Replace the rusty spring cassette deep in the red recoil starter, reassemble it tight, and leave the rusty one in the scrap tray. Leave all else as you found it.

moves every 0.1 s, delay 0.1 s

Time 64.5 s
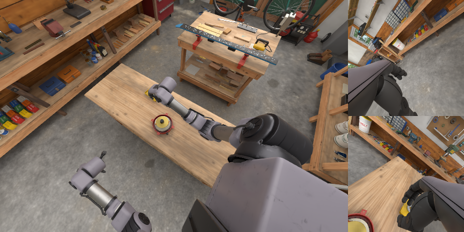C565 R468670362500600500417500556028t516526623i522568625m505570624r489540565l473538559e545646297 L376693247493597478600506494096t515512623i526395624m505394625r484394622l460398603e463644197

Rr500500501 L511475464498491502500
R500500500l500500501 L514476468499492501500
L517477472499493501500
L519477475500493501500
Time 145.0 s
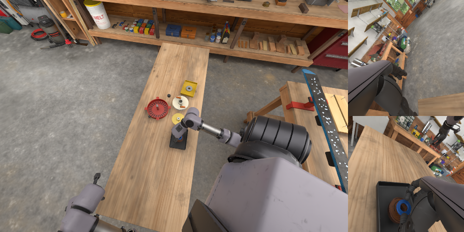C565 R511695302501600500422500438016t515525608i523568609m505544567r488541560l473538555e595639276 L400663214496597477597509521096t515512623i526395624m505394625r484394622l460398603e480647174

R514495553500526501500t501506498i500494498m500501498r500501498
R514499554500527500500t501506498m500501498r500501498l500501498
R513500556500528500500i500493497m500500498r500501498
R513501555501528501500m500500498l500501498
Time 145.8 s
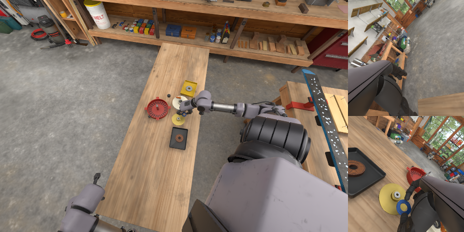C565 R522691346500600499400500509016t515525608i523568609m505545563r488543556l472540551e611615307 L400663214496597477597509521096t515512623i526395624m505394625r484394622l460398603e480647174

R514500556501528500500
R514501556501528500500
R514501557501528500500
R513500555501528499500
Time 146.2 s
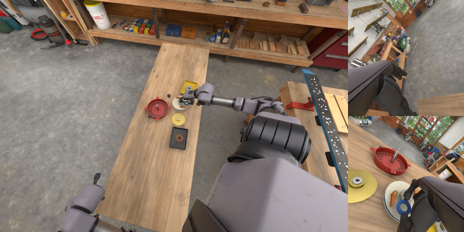C565 R528691370500600499412501548016t515525608i523568609m505545563r488543556l472540551e608614311 L400663214496597477597509521096t515512623i526395624m505394625r484394622l460398603e480647174

R513500556502528499500
R513501555502528500500
R514501555501528499500
R511501547501524499500
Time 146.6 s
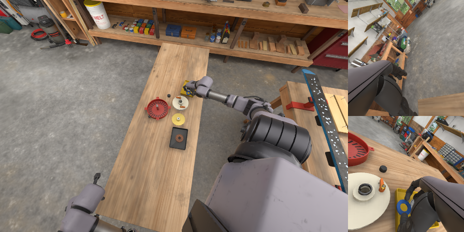C565 R533691393499600499439500579016t515525608i523568609m505545563r488543556l472540551e599619314 L400663214496597477597509521096t515512623i526395624m505394625r484394622l460398603e480647174

R508501536501518499500
R506502522501512499500
R503501509
hold
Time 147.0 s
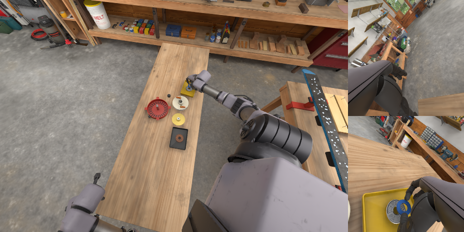C565 R537691409500600499462501592016t515525608i523568609m505545563r488543556l472540551e587623318 L400663214496597477597509521096t515512623i526395624m505394625r484394622l460398603e480647174

hold
R500501500
R500501500
R498505499
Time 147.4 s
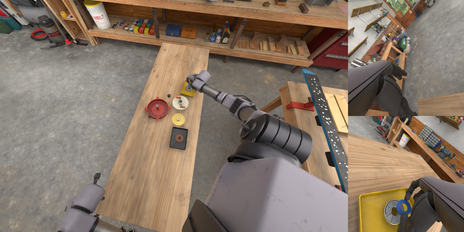C565 R537691409500600500463500593016t515525608i523568609m505545563r488543556l472540551e586623318 L400663214496597477597509521096t515512623i526395624m505394625r484394622l460398603e480647174

R496510497
R496515497
R498516498
R500512499
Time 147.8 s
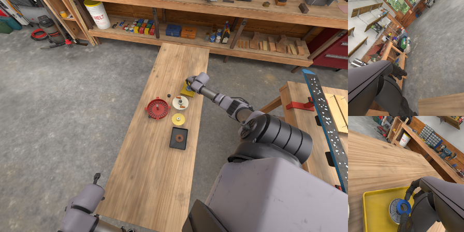C565 R536696409500600500463500593016t515525608i523568609m505545563r488543556l472540551e583626317 L400663214496597477597509521096t515512623i526395624m505394625r484394622l460398603e480647174

R500507500
hold
hold
hold
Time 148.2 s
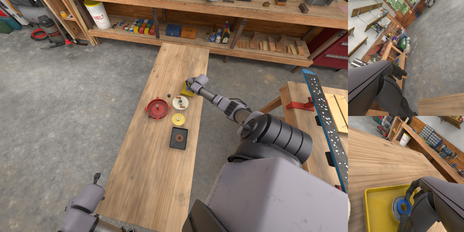C565 R536699408500600500463500593016t515525608i523568609m505545563r488543556l472540551e581627316 L400663214496597477597509521096t515512623i526395624m505394625r484394622l460398603e480647174

Rt501505499i500495499
R500499500t500502500i500498500
Rt500499500i500501500
R500499500
R500498500t500498500i500502500
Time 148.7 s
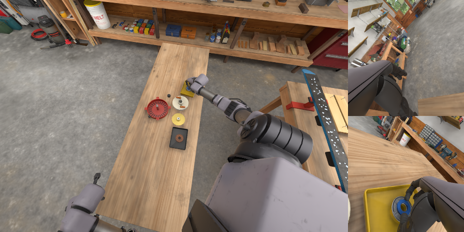C565 R536699408500600500463500593017t515525609i523568610m505545563r488543556l472540551e581627316 L400663214496597477597509521096t515512623i526395624m505394625r484394622l460398603e480647174

R500496500t500496500i500503500m500499503r500499503l500499502
R500491500t500494500i500505500m500499507r500498506l501498505
R499485500m500498507r500497507l501497506
R498482500m500500506r500499505l500498506
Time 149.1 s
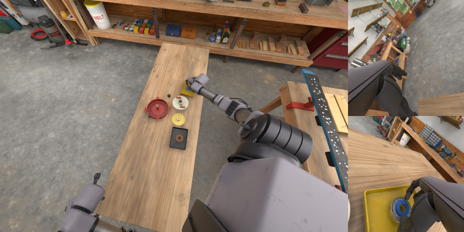C565 R536697408500600500463500593022t515521608i523572609m505544566r488542559l472539553e583626316 L400663214496597477597509521096t515512623i526395624m505394625r484394622l460398603e480647174

R497482499m500500504r500499504
R498489499m500501503
Rm500500502l500500501
R500500500l500500501
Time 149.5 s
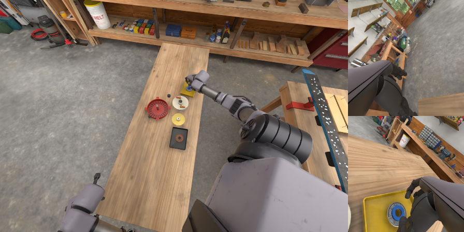C565 R535690408500600500463500593025t515518608i523574609m505543573r489540565l473537558e586624317 L400663214496597477597509521096t515512623i526395624m505394625r484394622l460398603e480647174

Rm500500501
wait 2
Rt500500501i500501502m500500501
Rt500496508i500508510m500501512
Rt500486514i501519515m500513533
Rt500475513i502525512m500544547
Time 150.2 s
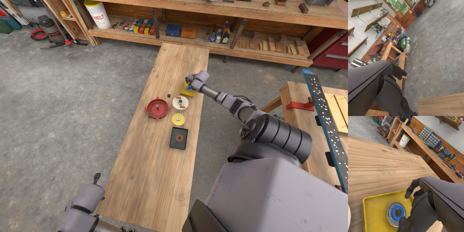C565 R535690408500600500463500593028t515517611i524577613m505543577r489540566l473537559e586624318 L400663214496597477597509521096t515512623i526395624m505394625r484394622l460398603e480647174

Rt500476507i502519505m500557537
Rm500547517
Rt500493499i500505499m500526502
hold
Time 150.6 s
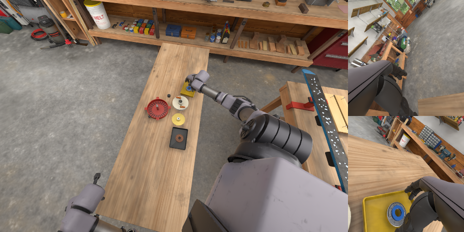C565 R535690408500600500463500593094t515490624i526603625m505597626r489540566l473537559e586624318 L400663214496597477597509521096t515512623i526395624m505394625r484394622l460398603e480647174

hold
hold
R500501500t500507501i500497501m500497500
R500503500t500511501i499493501m500493500
R500503500t500513501i499490501m500490500
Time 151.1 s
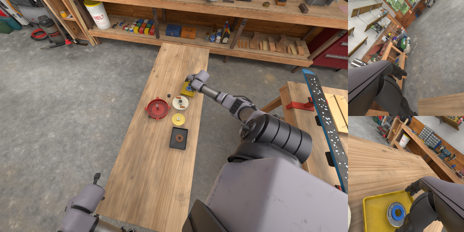C565 R535690408500600500463500593096t515489623i526606624m505606625r489540566l473537559e586624317 L400663214496597477597509521096t515512623i526395624m505394625r484394622l460398603e480647174

R500503500t500512500i499490500m500489500
R500503500t500505500i499490500m500489500
R500504500t500504500i500495500m500495500
R500504500i500495500m500495500
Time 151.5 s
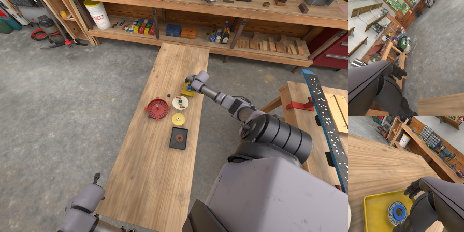C565 R535692408500600500463500593073t515504624i525592625m505593625r489540566l473537559e585624317 L400663214496597477597509521096t515512623i526395624m505394625r484394622l460398603e480647174

R499504500t500507500i500499500m500499500
R499507500t500512500i500497501m500497500r500501498l500500498
R500511500t500502500i500498500m500498500r500500501l500500501
R500513500t500502500i499494500m500494500r500500501l500500501
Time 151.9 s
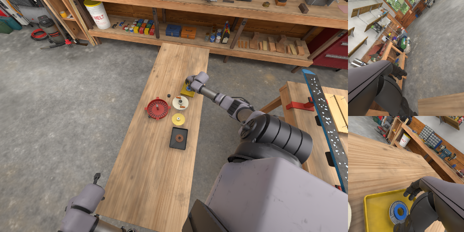C565 R535694408500600500463500593063t515511624i524589626m505589625r489540565l473537559e584626317 L400663214496597477597509521096t515512623i526395624m505394625r484394622l460398603e480647174

R500512500t500503500i499492499m500492500l500500501
R500507500t500504500i499491500
R500503500t500498500i500496500m500495500
Rt500501500i500499500m500499500
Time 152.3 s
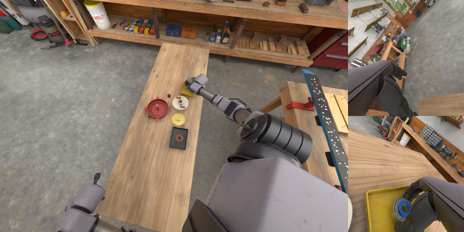C565 R535698408500600500463500593053t515513624i524581625m505581625r489540566l473537560e581627316 L400663214496597477597509521096t515512623i526395624m505394625r484394622l460398603e480647174

Rt501509499i500497499m500497499r500500498l500500499
Rt501517498i500494499m500495498r500500497l500500497
Rt501519497i499492499m500493498
Rr500500497l500500497
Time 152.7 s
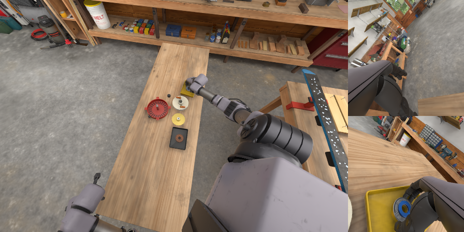C565 R535698408500600500463500593052t515513624i524581625m505580625r489540565l473537558e581627316 L400663214496597477597509521096t515512623i526395624m505394625r484394622l460398603e480647174

Rt501518498i499490500m500491499r500500497l500500498
R500498500l500500498
R500490500i499490499r500500497l500500498
R499478499
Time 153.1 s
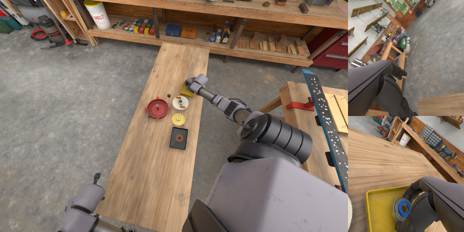C565 R535698408500600500463500593051t514514624i524580626m505579625r489540561l473537555e581627316 L400663214496597477597509521096t515512623i526395624m505394625r484394622l460398603e480647174

R493464495500497500500t502518497m500492498r500501497l500501498
R485456489500493500500
R473462480499488500500
R463472472499484500500r500501498l500501498
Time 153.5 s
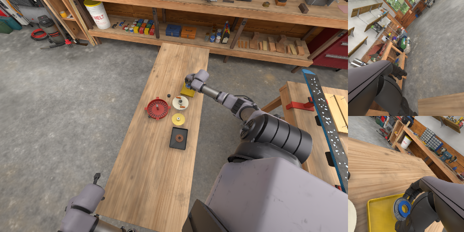C565 R531683405501600501457500590051t514514624i523580625m505579625r488541558l473538553e591621318 L400663214496597477597509521096t515512623i526395624m505394625r484394622l460398603e480647174

R457485467499481501500
R455493465499480501500
R454496465500480500500
R453497465500479500500
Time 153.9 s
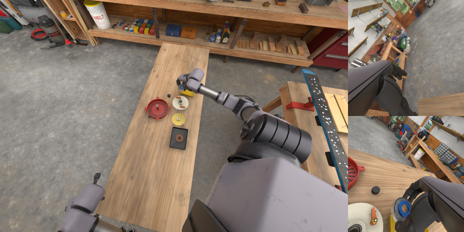C565 R515677393500600500437500577051t514514624i523580625m505579625r488542556l472539551e589624316 L400663214496597477597509521096t515512623i526395624m505394625r484394622l460398603e480647174

R454497465499479500500
R455497466499480500500
R455497466500480501500
R455497465500480501500
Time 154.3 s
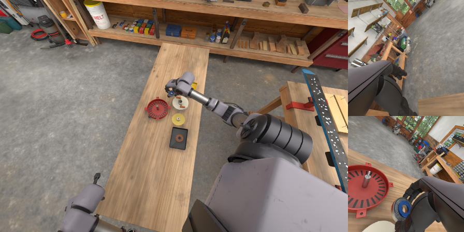C565 R495676378501600500416501555051t514514624i523580625m505579625r488542556l472539551e576633311 L400663214496597477597509521096t515512623i526395624m505394625r484394622l460398603e480647174

R456497466499481500500
R456496467499481500500
R466497474500485500500
R477498482500490500500
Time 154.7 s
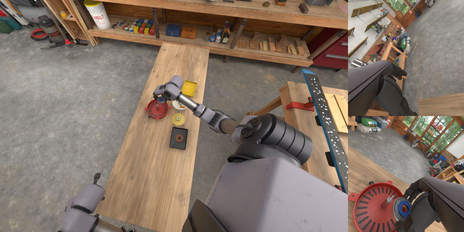C565 R476675363500600500404500529051t514514624i523580625m505579625r488542556l472539551e559639304 L400663214496597477597509521096t515512623i526395624m505394625r484394622l460398603e480647174

R489500491499495500500
R496499498
Rt503519497r500501500l500501500
hold
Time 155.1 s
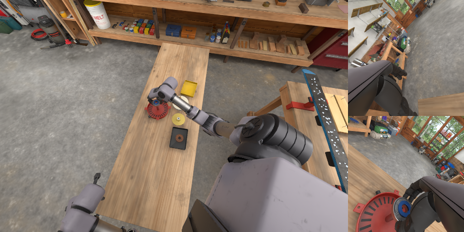C565 R470674358500600500402500519051t514514624i523580625m505579625r488542556l472539551e552640301 L400663214496597477597509521096t515512623i526395624m505394625r484394622l460398603e480647174

R500502500
R500509500
R500517500
R501521500
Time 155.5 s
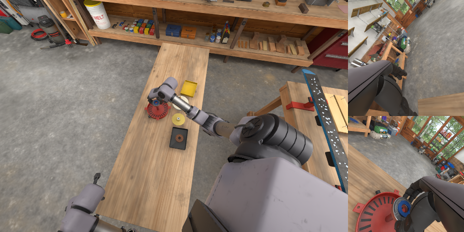C565 R470676358500600500402500519051t515514624i524580625m505579625r488543556l472540551e552640301 L400663214496597477597509521096t515512623i526395624m505394625r484394622l460398603e480647174

R500520500
R500515500
R500509500
hold
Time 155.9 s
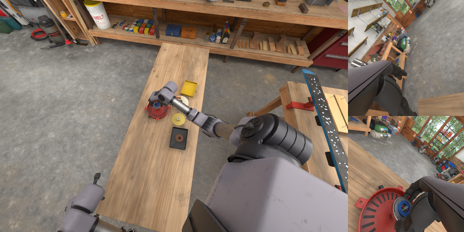C565 R470684358500600499402500519051t515514624i524580625m505579625r488543556l472540551e551641299 L400663214496597477597509521096t515512623i526395624m505394625r484394622l460398603e480647174

hold
hold
R499504500
R499510500
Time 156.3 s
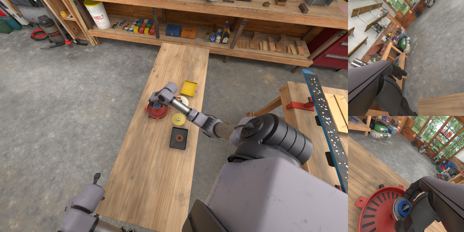C565 R470685358500600500402500520051t515514624i524580625m505579625r488543556l472540551e551641299 L400663214496597477597509521096t515512623i526395624m505394625r484394622l460398603e480647174

R500515500
R500517500
R500520500t501518497
R499521500
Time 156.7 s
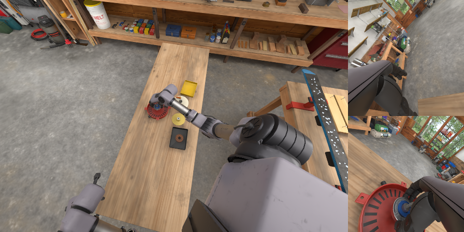C565 R470691358500600499402500520051t515514624i524580625m505579625r488543556l472540551e550641298 L400663214496597477597509521096t515512623i526395624m505394625r484394622l460398603e480647174

R500517500
R500510500
R500504500
hold
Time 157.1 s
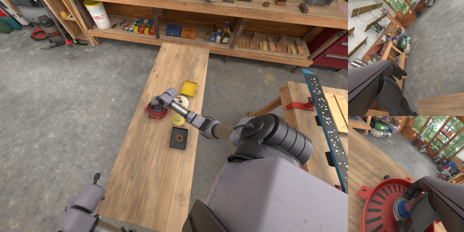C565 R470698358500600499402500519051t515514624i523580625m505579625r488543556l472540551e549641297 L400663214496597477597509521096t515512623i526395624m505394625r484394622l460398603e480647174

hold
Rt501514498i500493499m500494499
Rt500505500i500498500m500498500
R500499500t500499500i500501500m500501500
R500498500
R500498500i500501500m500501500
R500496500t500499500i500501500m500501500
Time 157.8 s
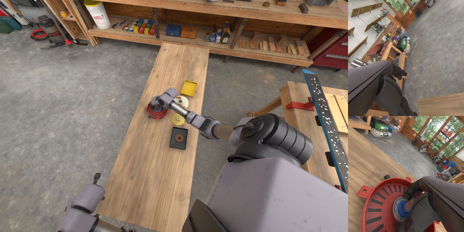C565 R470698358500600500402500520054t515512624i524581625m505580625r488543556l472540551e549642297 L400663214496597477597509521096t515512623i526395624m505394625r484394622l460398603e480647174

R500489500t500497500i500503500m500503500
R500480500t500493500i501506500m500506500r500499503l500499502
R500467501t500495500i500505500m500506500r500498506l501498505
R501458501500499500500r500497507l501498506
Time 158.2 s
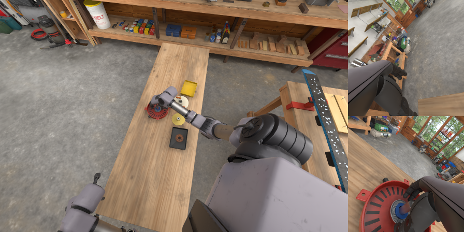C565 R470693358500600500402500520060t515509624i524585625m505583625r488542556l472540551e550641298 L400663214496597477597509521096t515512623i526395624m505394625r484394622l460398603e480647174

R506452502500498500500r500499506l500499505
R513457505500496500500t500502500i500498500m500498500r500500505l500500504
R528477509500491500500t500505500i500495500m500495500r500500503
R542499513499486500500
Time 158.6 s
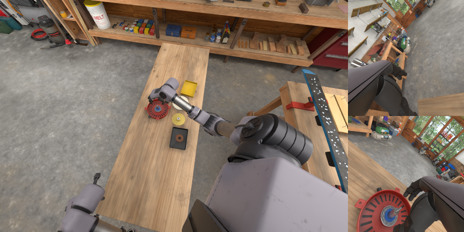C565 R473675359500600501401500517066t515506624i524587625m505587625r489540565l473538558e555639303 L400663214496597477597509521096t515512623i526395624m505394625r484394622l460398603e480647174

R550511515499484500500t500505500i500495500m500495500
R550513516499485500500t500502500i500499500m500499500
R549513516499485500500t501507500i500496500m500496499r500500499l500500499
R548513516499485500500t500501500i500499500m500499500r500501500l500499500
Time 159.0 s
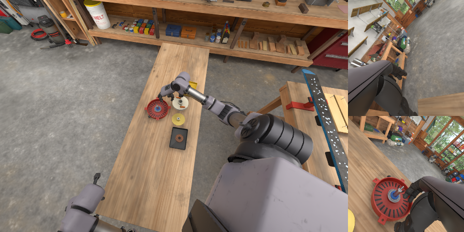C565 R492677365500600500400500495055t515512624i524582625m505581626r489540566l473538559e576630314 L400663214496597477597509521096t515512623i526395624m505394625r484394622l460398603e480647174

R547513515500485500500t500505500i500497500m500497500r500500499
R543514514500487500500t500498500i500501500m500501500r500500501l500500501
R530516510500491500500
R515517505499495500500t500498500i500501500
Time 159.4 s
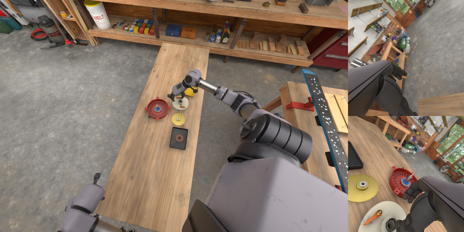C565 R511682371500600500403500474049t515515624i523579625m505579625r489540566l473537559e588619322 L400663214496597477597509521096t515512623i526395624m505394625r484394622l460398603e480647174

R505512501
hold
hold
hold
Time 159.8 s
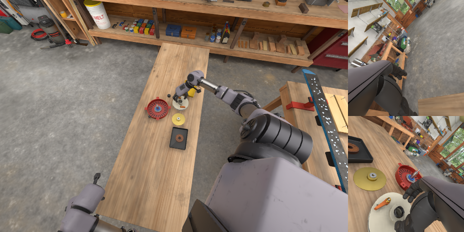C565 R515687373500600499405500470052t515514624i524580625m505581625r489540567l473538560e587620322 L400663214496597477597509521096t515512623i526395624m505394625r484394622l460398603e480647174

R500509500
R501519500t500502500i500498500m500499500
R500521499t500506500i500495500m500495500
R500517500t500509500i499492500m500492500
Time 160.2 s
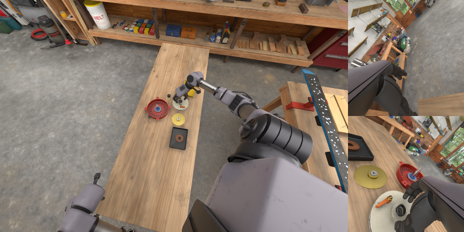C565 R516691373500600499405500470051t515514624i523580625m505581625r489540567l473538560e584622321 L400663214496597477597509521096t515512623i526395624m505394625r484394622l460398603e480647174

R500509501t500510500i499490500m500490500
R500503500t500504500i500495500m500495500
Rt500498500i500501500m500499500
Rt500507498i500497499m500499499r500500499l500500499
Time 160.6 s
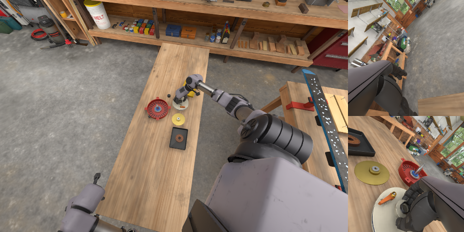C565 R515695373500600499405500470038t515520625i523573626m505572625r489540567l473538560e582624320 L400663214496597477597509521096t515512623i526395624m505394625r484394622l460398603e480647174

Rt501513497i499493498m500495498r500500497l500500497
Rt501519496i499490498m500493498
Rt501517496m500493498r500500497
Rm500492498r500500497l500500498
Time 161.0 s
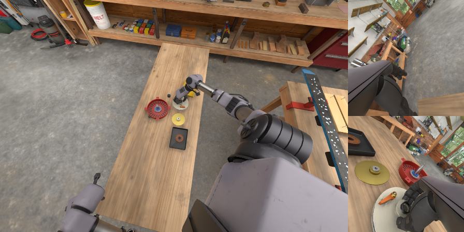C565 R516695373500600500405500470036t515522624i523573625m505572625r489540564l473538557e582624320 L400663214496597477597509521096t515512623i526395624m505394625r484394622l460398603e480647174

R500499500r500500497l500500498
R500491500r500500497l500500498
R499480500r500500497l500500498
R496466500
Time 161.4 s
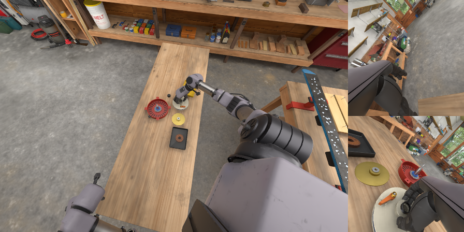C565 R516693372500600500405500470035t515522624i523573625m505572625r489540560l473538555e583623320 L400663214496597477597509521096t515512623i526395624m505394625r484394622l460398603e480647174

R491457498r500501497l500501498
R480457494
R469462490
R459475487t502516497r500501499l500501498
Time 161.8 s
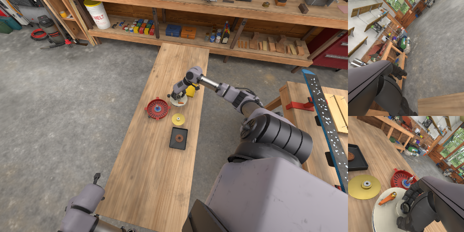C565 R510676371500600500405500470035t515522624i523573625m505572625r488541557l473539553e588617324 L400663214496597477597509521096t515512623i526395624m505394625r484394622l460398603e480647174

R452485485
R449494484
R450498485
R451499485
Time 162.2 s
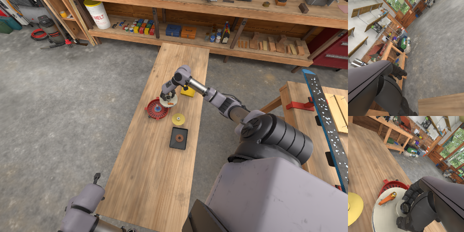C565 R490671365500600499405500470035t515522624i523573625m505572625r488542556l472539551e573626320 L400663214496597477597509521096t515512623i526395624m505394625r484394622l460398603e480647174

R453498485
R464498488
R474499492
R487499497
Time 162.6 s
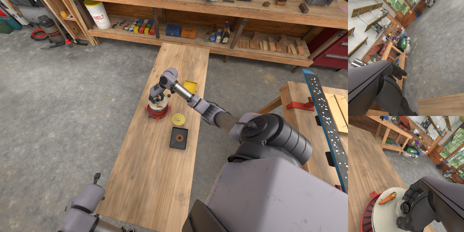C565 R472671359500600499405500470035t515522624i523573625m505572625r488542556l472539551e552633314 L400663214496597477597509521096t515512623i526395624m505394625r484394622l460398603e480647174

R496499499
hold
hold
R500508500
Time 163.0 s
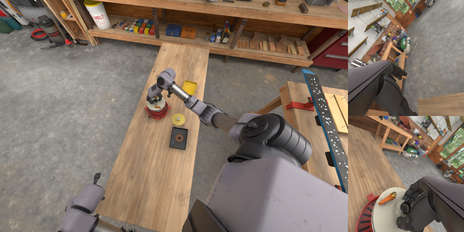C565 R470670358500600499405500470035t515522624i523573625m505572625r488542556l472539551e548633312 L400663214496597477597509521096t515512623i526395624m505394625r484394622l460398603e480647174

R501517499
R501521499
R500520499
R500514501
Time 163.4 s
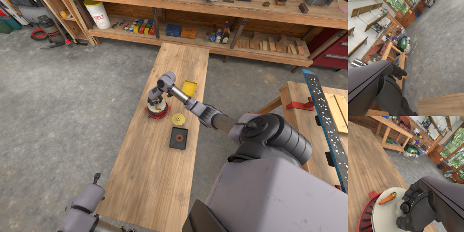C565 R470677358500600499405500470035t515522624i523573625m505572625r488542556l472539551e548634311 L400663214496597477597509521096t515512623i526395624m505394625r484394622l460398603e480647174

R500509501
hold
hold
R500499500
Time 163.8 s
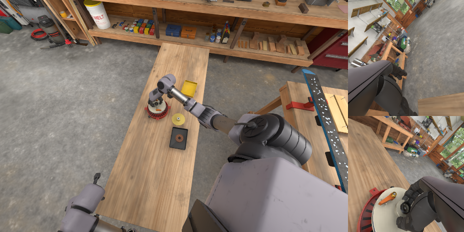C565 R470681358500600499405500470035t515522624i523573625m505572625r488542556l472539551e547635310 L400663214496597477597509521096t515512623i526395624m505394625r484394622l460398603e480647174

hold
R500501500
R500506500
R500511500
R500517499
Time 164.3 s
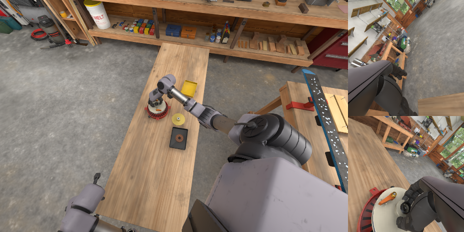C565 R470682358500600500405500470035t515522624i523573625m505572625r488542556l472539551e547635310 L400663214496597477597509521096t515512623i526395624m505394625r484394622l460398603e480647174

R500518499
R500515500
R500508500
R500504500
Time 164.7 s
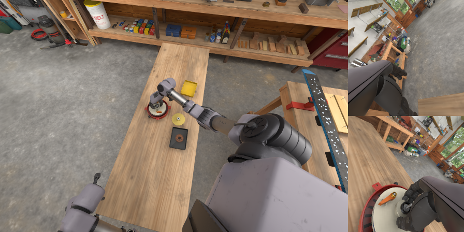C565 R470689358500600499405500470035t515522624i523573625m505572625r488542556l472539551e545635308 L400663214496597477597509521096t515512623i526395624m505394625r484394622l460398603e480647174

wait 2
Rt502513497i499493499m500494498r500501500l500501500
R500500500t501504500i500498500m500498500
R500499500t500499500i500501500m500501500r500499500l500499500
Rr500499500l500499500
R500498500i500501500m500501500
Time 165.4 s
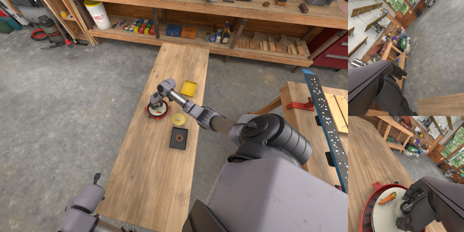C565 R470690358500600500405500470038t515520625i523574625m505573625r488542556l472539551e545635308 L400663214496597477597509521096t515512623i526395624m505394625r484394622l460398603e480647174

R500496500t500499500i500501500m500501500
R500491500t500497500i500503500m500503500
R500486500t500493500i501506500m500506500r500499503l500499502
R500478500m500506500r500499505l500499504
